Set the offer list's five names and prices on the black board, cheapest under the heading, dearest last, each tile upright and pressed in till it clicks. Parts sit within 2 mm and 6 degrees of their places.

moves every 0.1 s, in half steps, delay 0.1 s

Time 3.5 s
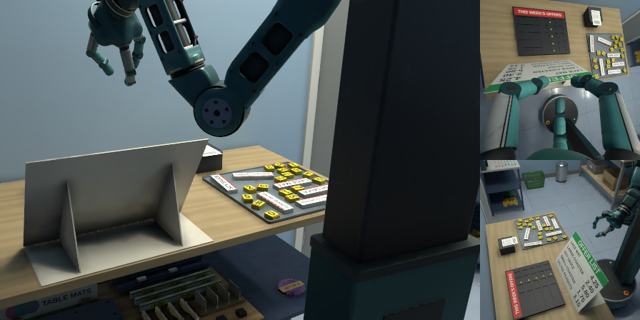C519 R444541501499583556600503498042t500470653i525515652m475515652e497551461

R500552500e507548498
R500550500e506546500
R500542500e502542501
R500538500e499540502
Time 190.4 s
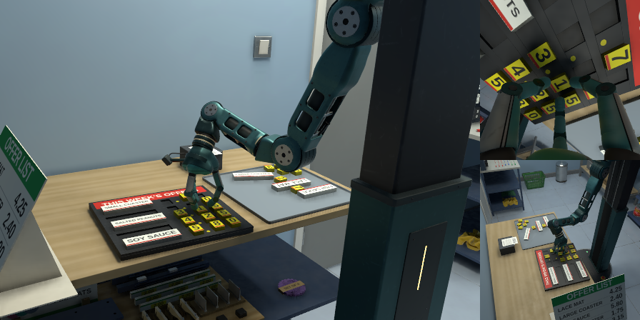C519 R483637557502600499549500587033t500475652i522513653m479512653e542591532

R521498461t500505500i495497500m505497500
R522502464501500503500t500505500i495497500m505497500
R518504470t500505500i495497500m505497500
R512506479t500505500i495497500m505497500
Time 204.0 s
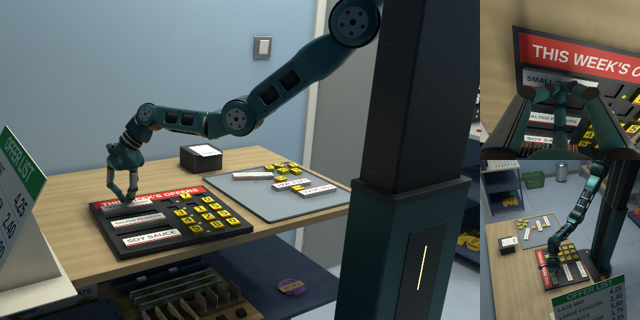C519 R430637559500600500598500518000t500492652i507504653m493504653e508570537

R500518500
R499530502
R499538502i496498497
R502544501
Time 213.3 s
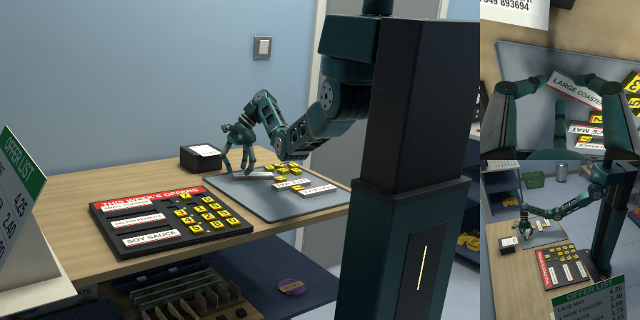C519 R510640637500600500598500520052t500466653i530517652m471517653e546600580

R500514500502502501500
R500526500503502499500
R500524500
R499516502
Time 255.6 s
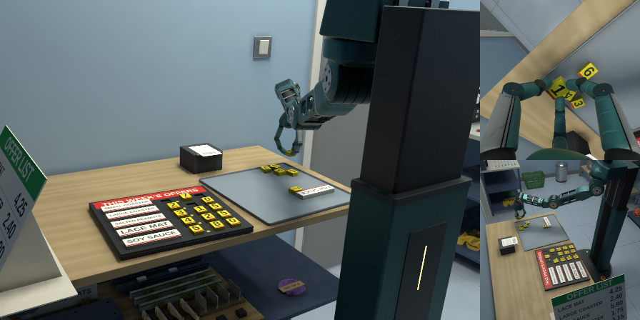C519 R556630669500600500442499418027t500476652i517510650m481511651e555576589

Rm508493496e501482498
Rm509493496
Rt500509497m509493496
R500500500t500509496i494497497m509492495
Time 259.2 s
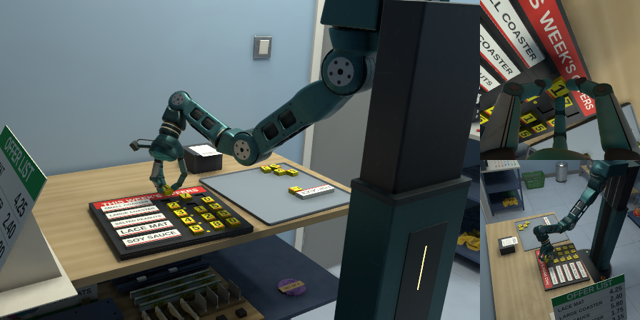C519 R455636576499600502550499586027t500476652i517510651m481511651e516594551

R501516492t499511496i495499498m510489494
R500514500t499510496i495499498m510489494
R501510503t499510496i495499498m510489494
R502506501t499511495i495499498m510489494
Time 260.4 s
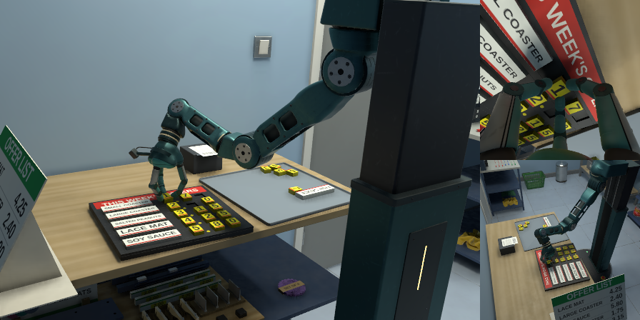C519 R456640574500600500552500585027t500476652i517510650m481511651e516595551

R502502505496514499500t499510496i495499499m509489495
R504504501t499510496i495499498m509489494
R502506501t499510496i495500498m510488494
R500506500t499510496i495500498m511488494
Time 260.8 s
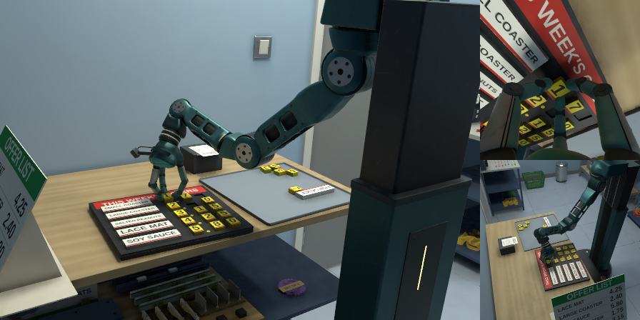C519 R456640575501600498558501581027t500476652i517510651m481511651e517596551

Rt499510496i496500499m510488494
R500504500t499510496i496500498m509489494
R500504500t499510496i496500498m509489494
Rt499510496i495500498m509488494
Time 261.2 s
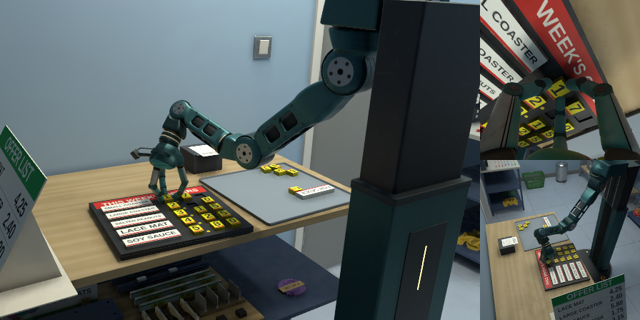C519 R456641575501600498558501581027t500476652i517510651m481511651e517596551

Rt499510496i496500499m509489494
Rt499510496i496500499m509489494
Rt499509496i496500499m509491495
R500502500t500504498i498500499m504495498
R500504500t500499500i500500499m500500501
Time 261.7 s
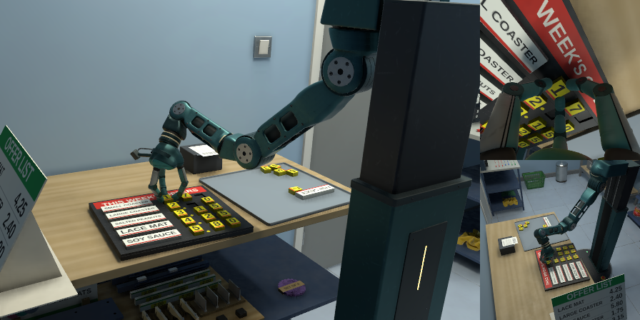C519 R456641575501600498558501581028t500476652i518510650m481511651e517596551

Ri501501500m499501500
R500502500t500499500i502501500
Rt500498500i502501500m499501499
R500500500m498501500
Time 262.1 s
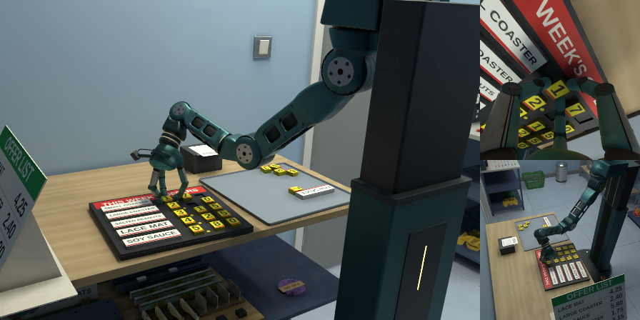C519 R456642575501600498558501581032t500474652i519511650m479512651e517596551

R500494500i502501500
R500488500i502501501
R500484500t500499501i504502502m498501501
R500484500i504502502m498501501
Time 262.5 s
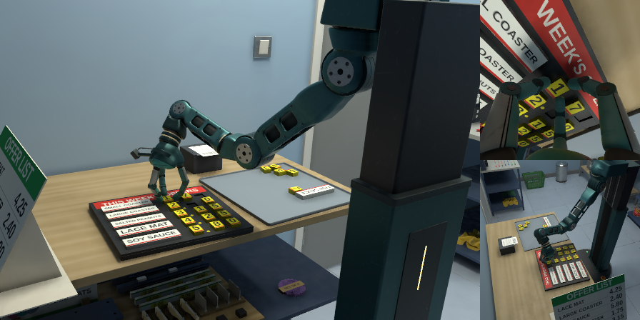C519 R456640575501600498558501581036t500472652i522512651m478513651e517596551

R500486500t500499500m498501501
R500486500t500499500i502501501m498501501
R503486508500504500500
R507488520502508501500
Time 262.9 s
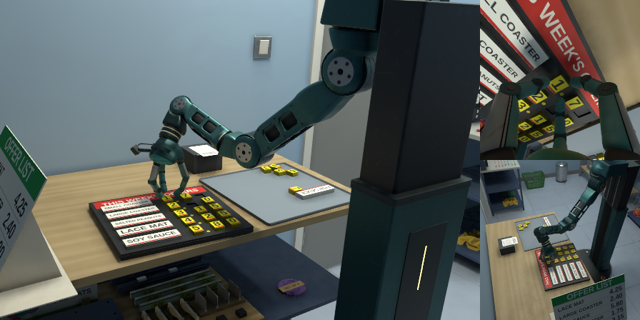C519 R456637576501600498559501581040t500471652i524514653m475514652e517595551

R515488538502514501500
R526486555504522501500
R538486574504530501500
R549486591502538501500
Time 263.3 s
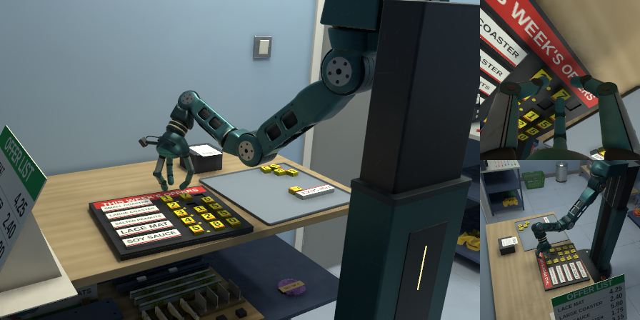C519 R462634587500600500571500570041t500471653i525514653m475514653e520595556

R555486602500544500500
R559488608500546500500
R563490610502548501500
R567492609503548499500
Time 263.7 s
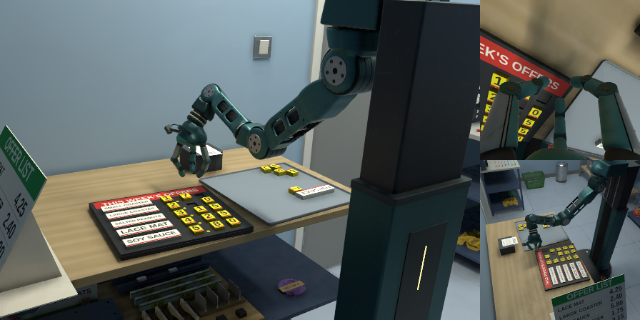C519 R475631610499600500591501542041t500471653i525514653m475514653e528592566

R573494605501550498500
R577496602500550500500
R586498593500548500500
R598498578499546497500
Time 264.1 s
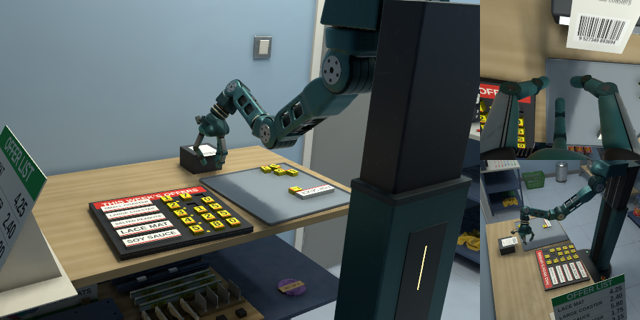C519 R492631632500600499600500506041t500471653i525514653m475514653e537588575

R604494570499544497500
R603492572499544497500
R602490574500544500500
R604488574502544501500
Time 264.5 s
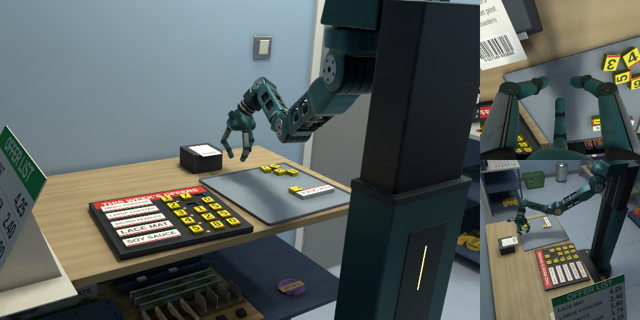C519 R515629647500600498596499472041t500471653i525514653m475514653e548585581

R598488568503540499500
R590486560503536499500
R578488549503530499500
R564492540503524499500
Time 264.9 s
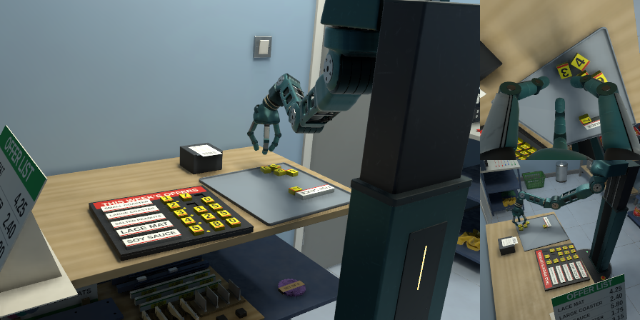C519 R536626660500600498585499447041t500471653i525514653m475514653e557579587

R547494529503518499500
R530496518503512499500
R517496511503506499500
hold
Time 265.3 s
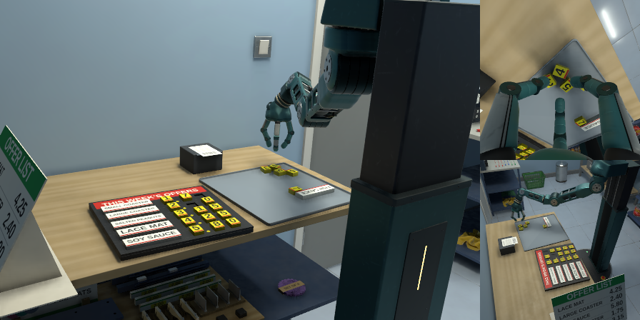C519 R543625665500600500579500439041t500471653i525514653m475514653e561576589

hold
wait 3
R498500499
hold
R498500499
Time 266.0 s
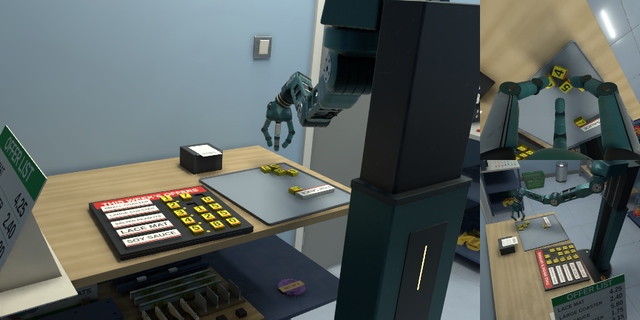C519 R543625665500600500579500439041t500471653i525514653m475514653e561576589

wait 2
R500502500
R500512500e501512498
R500528500e501530498
R500542500e501544498
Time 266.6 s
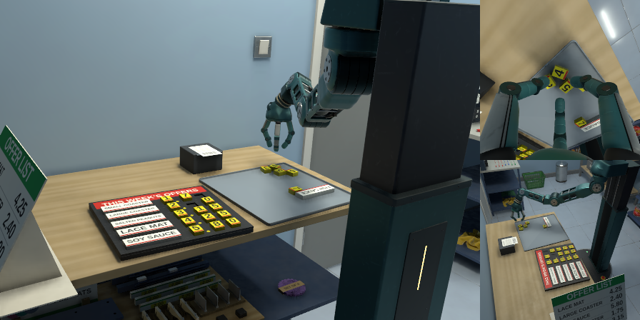C519 R543627665500600500579500439041t500471653i525514653m475514653e561579588

R500548500e501548498
R500548500e501546498
R500542500e500544500
R500528500e500534500
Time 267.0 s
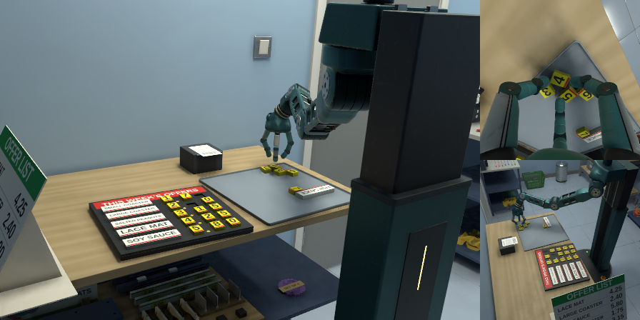C519 R543638665500600500579500439041t500471653i525514653m475514653e561589588

hold
hold
hold
hold
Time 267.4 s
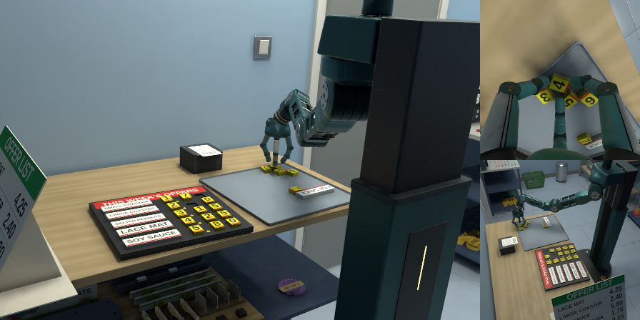C519 R543640665500600500579500439041t500471653i525514653m475514653e561591588

hold
R500514500500502500500
R501524498
R501524498499502502500
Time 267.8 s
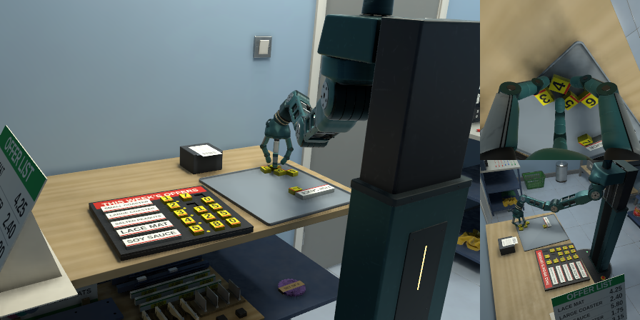C519 R543643664500600500579500438041t500471653i525514653m475514653e561592588

R500514500
R500506500
R500502500
hold
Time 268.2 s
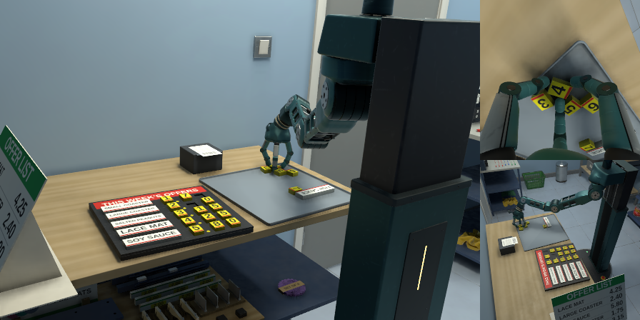C519 R543645664499600500578500438041t500471653i525514653m475514653e561593588

hold
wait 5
Rt500506500i495497500m505497500
Rt500511500m509495500
Rt500505500i495497500m505497500
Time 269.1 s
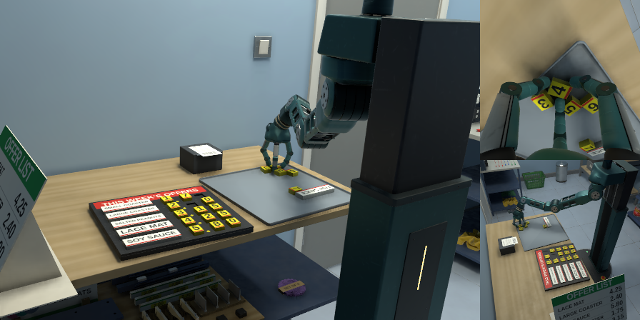C519 R543645664499600500578500438032t500476653i522513653m479512653e561592588

Ri499499499m501499499
Rt500504498i493496497m506496497
Rt500509496i488493494m512493494
Rt500511495i485491493m515491493
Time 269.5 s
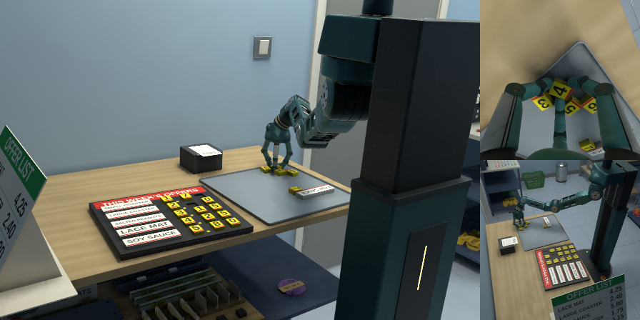C519 R543645665499600500578500438029t500479652i520511652m479512653e561592588

Rt500507497i489494495m513492494
R500496500
R500490500t500504499i492496497m512493495
R500482500i492496497
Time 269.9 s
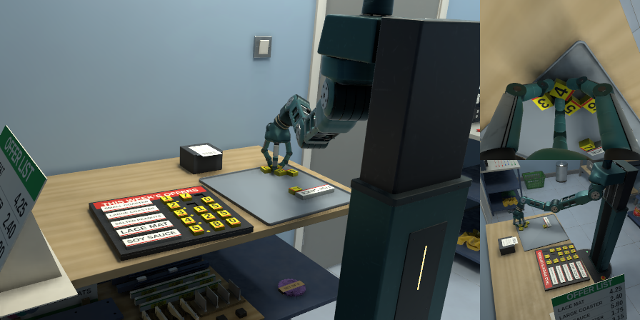C519 R543644664499600500578500438027t500480651i519511652m479512653e561592588

R500474500i492496497
R497470501501496498500t500504498i491496496m512493494
R491472501504488495500i491497496
R483476500508474490500i491497496
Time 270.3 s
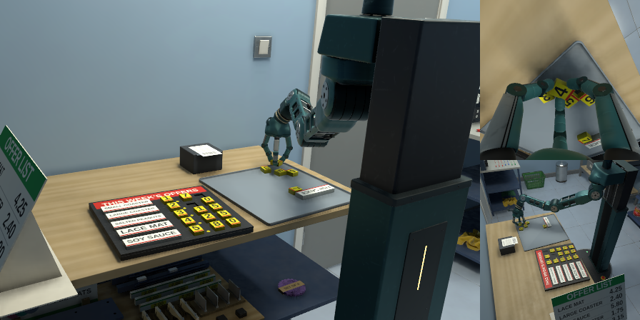C519 R542638665501600501581500441027t500480652i519511652m479512653e560591589

R472480500511460487500i491497496
R461478502515448484500i491497497
R450474502521436480500i491497497
R444470502526428478500i491498497
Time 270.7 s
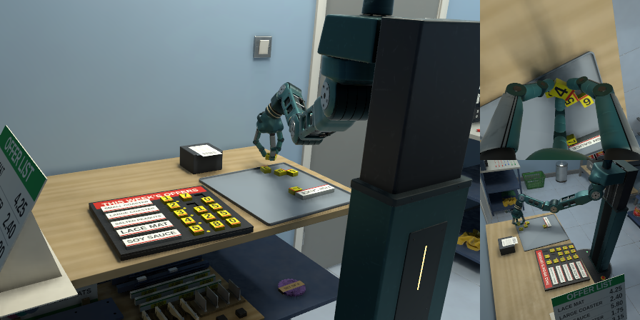C519 R535633666510598515597494475027t500480651i519511652m479512652e555590589

R438470500528424477500i491498497
R437470497530422473500t500505498i489497496m514493494
R436470495532422472500t500506498i488496495m515492493
R436472493534422472500t500507497i486495494m517491492
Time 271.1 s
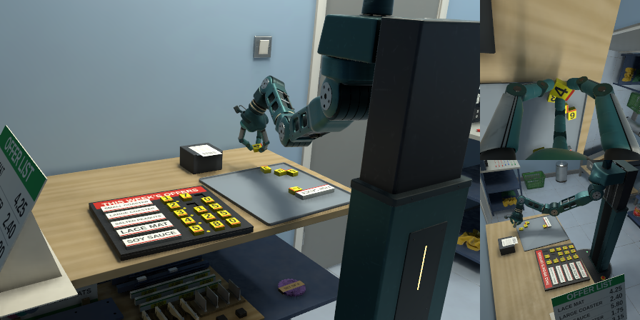C519 R521626666512589544592473528027t500480651i519511652m479512652e546592586

R435472490534422472500i486496494m517491492
R436472488534422472500i486496494m516492492
R434472488536424473500i486496494m516492492
R434476483536424473500i486497494m516492492
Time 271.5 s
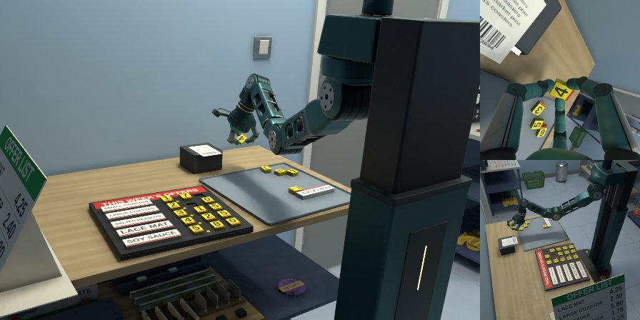C519 R507620665496573569556445562026t500481651i519511652m479512652e540597581

R432478481536422473500t500504498i489498496m514493494
R432482476535422475500t500506498i487497495m515493493
R432486472535422475500i486497495m517492492
R432492465536422473500i486497495m517492492
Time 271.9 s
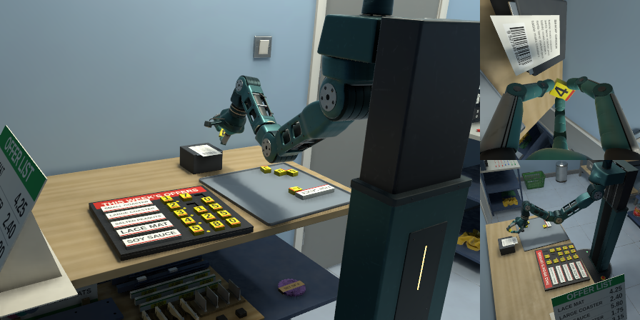C519 R491615660466557575504421562026t500481651i519511652m479512652e536601576

R434496460536422473500i486497494m517492492
R439498453536422473500i486497494m517492492
R443498446534422472500i486497494m517492492
R452500436534422472500i486497494m516492492
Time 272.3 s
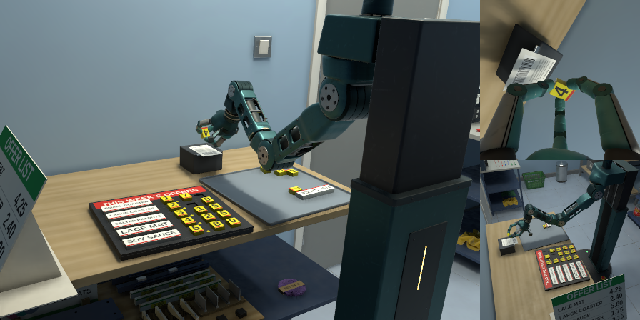C519 R476614650436549560459413528026t500481652i519511652m479512652e533605571

R458502430533422470500i486498494m516492492
R467508425532422467500t499504498i488499496m514494494
R476514418531424465500t499505498i487498495m516493493
R485520415531424463500t499504498i488499496m515493493
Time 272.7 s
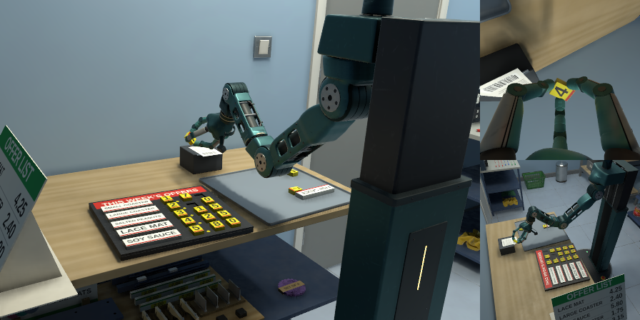C519 R468616633423556530437426477027t500481651i519511652m479512652e531609566

R493526412530424460500t499505498i486498495m517492492
R498528409528426459500t499502499i490500497m513494494
R502530406527426457500i490499497m513494494
R506530406528426455500i490499496m515494493
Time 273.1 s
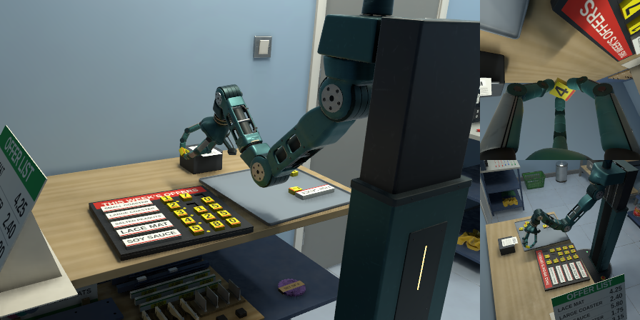C519 R468623612434575503445455429027t500480652i519511652m480512652e528613559

R509530405527426457500i490499496m515494493
R512530402527426457500i489499496m515494493
R515530401526426454500i489499496m514494494
R515528405523430457500i489498496m514495494
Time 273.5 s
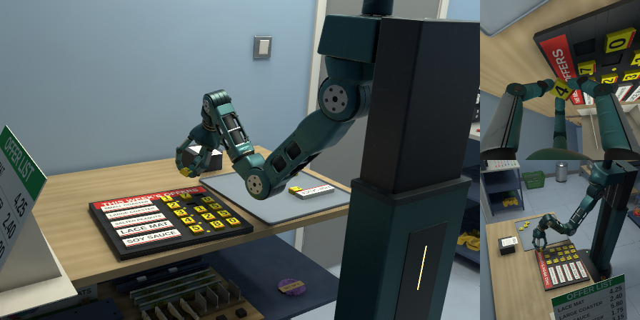C519 R471630591466594492483485402027t500480652i520511652m480511652e525618547

R514524413521434461500i489498496m514495494
R513520426519444467500i489498496m514495494
R511518442514454473500i489498496m514495494
R509516459510466480500i489498496m514495494
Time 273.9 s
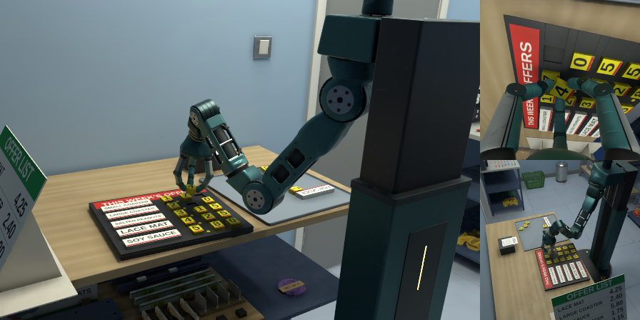C519 R474634574493600497524499403027t500480652i520511652m480511652e524622536

R508514473507478488500t499502499i489498496m514495494
R506516485503488493500i489498496m514495494
R502516494i489498496m514495494
R500516500i489498496m514495494
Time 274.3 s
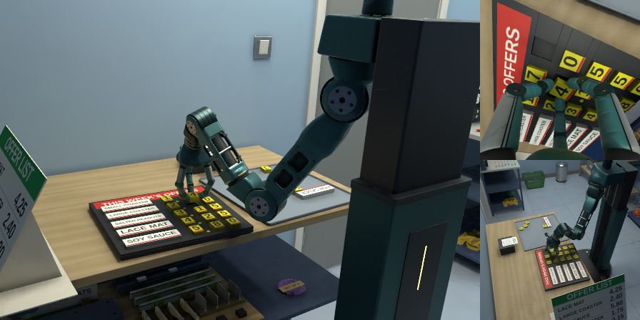C519 R476638571500600500534500406027t500480651i520511652m480511652e526624532

R500512500i489498496m514495494
R500506500500500500500i489498496m514495494
R500502500i489498496m514495494
Ri489498496m515495494
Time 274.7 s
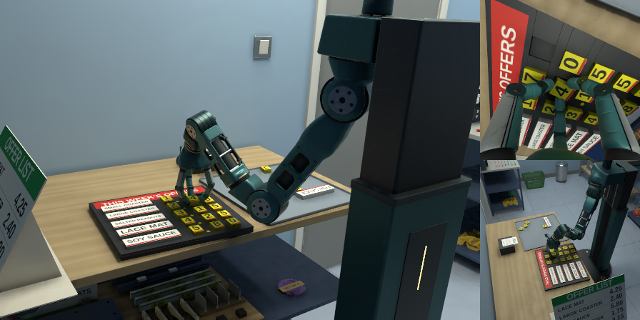C519 R476640571500600500534500406027t500480651i520511652m480511652e527625532

Ri489498496m515495494
Ri489498496m514495494
R500500500i489498496m514496494
Ri489498496m514496494
R500502500501490503500i489498496m515496494
R499504502501476509500i489498496m515496494
R499506502501474509500i489498496m515496494
R501508503502486505500i489498496m515496494
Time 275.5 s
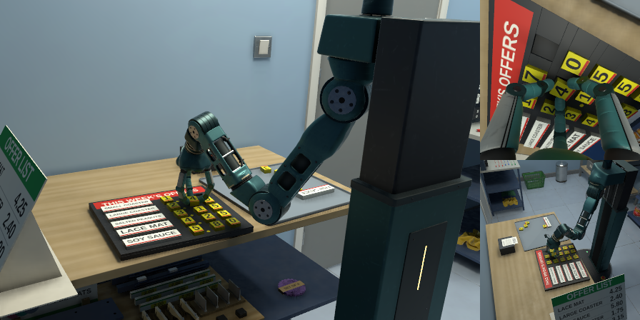C519 R475640571497600500544502410027t500480651i520511652m480511652e530626532

R500508500i489498496m515496494
R500506500i489498496m515496494
Ri489498496m515496494
R500502500i488498495m515496494
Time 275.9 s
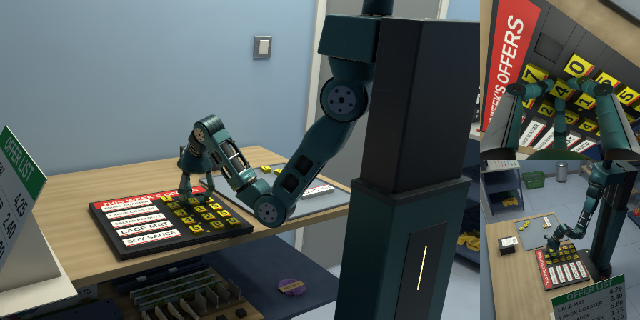C519 R475642571495600501548503412027t500480651i520511652m480511652e531627531

Ri488498495m515496494
Ri489498496m514496495
Ri489498496m514497495
Rt500501500i494499498m507498498
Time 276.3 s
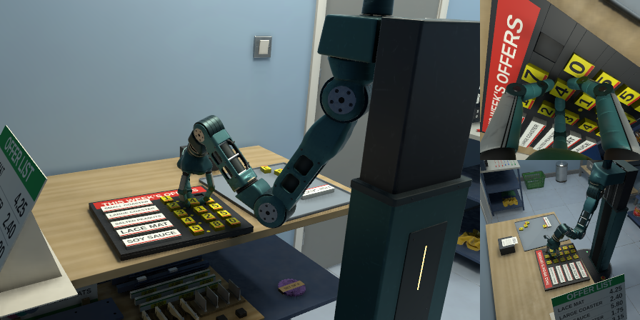C519 R475642571495600501548503412027t500480651i520511652m480512652e531627531

Rt500499500i499500500m501500500
Ri501500500m499500500
R500500500t500498500i501501500m499501499
Rt500497500i502501500m499501499
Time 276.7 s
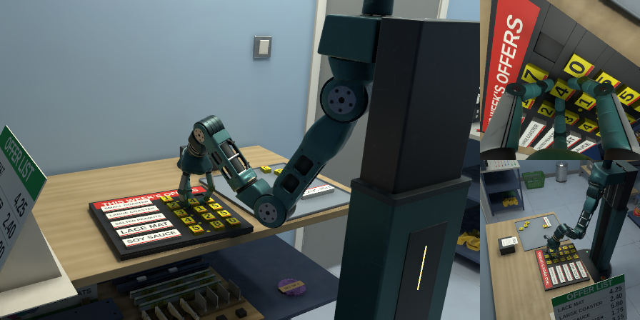C519 R475642571495600501548503412030t500479651i521512652m478513652e531627531

Rt500496500i503502500m498501499
Rt500489501i507504500m494503500
Rt500487502i509505501
Rt500486502i509505501m497502500
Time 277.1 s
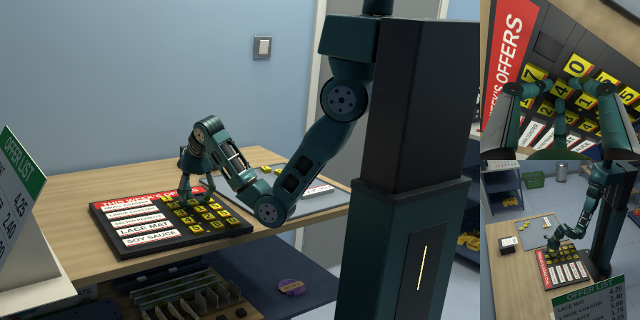C519 R475642570495600501548503412037t500477650i523513651m473515652e531627531

Rt500485503i510506502m500500501
R499502504t500485503
R499500502t500484504i510506502
R500498500t500484504
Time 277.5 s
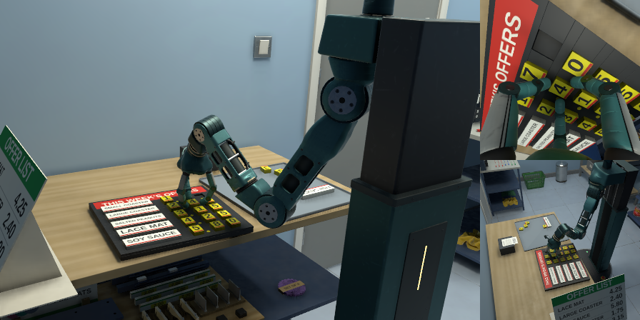C519 R475641570495600501548503412042t500473650i526515651m473516653e531627531

R502498501t500484504i510505503
R501496503t500485504
R500488504
R500484504
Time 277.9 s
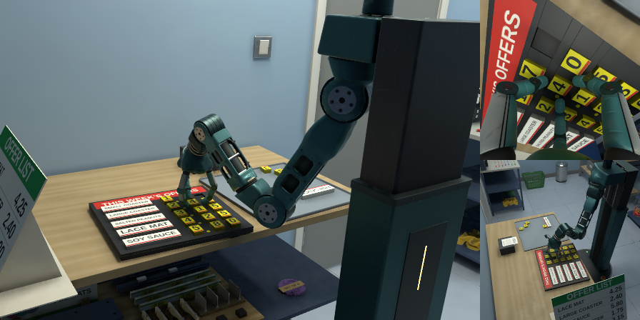C519 R476640569495600501548503412050t500466653i530517653m473515653e530627531

R500484504t500491502
R499488504497502503500t500507499i499499500
R496488509493508508500t500511498i494496499
R493490519486518514500t500510498i493496499
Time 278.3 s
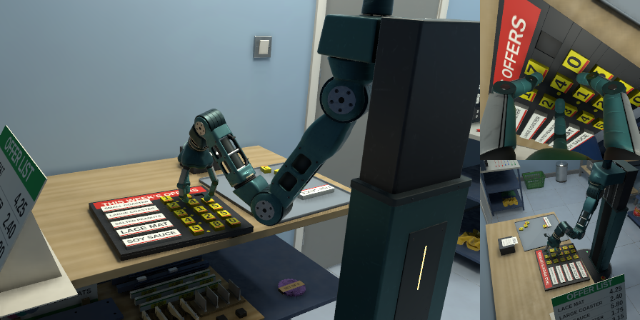C519 R475637571492600499545502411053t500464654i533519654m473515653e529626533

R490490531479528520500
R489488545475540527500i497498499
R487484557467548535500
R485480563465556540500
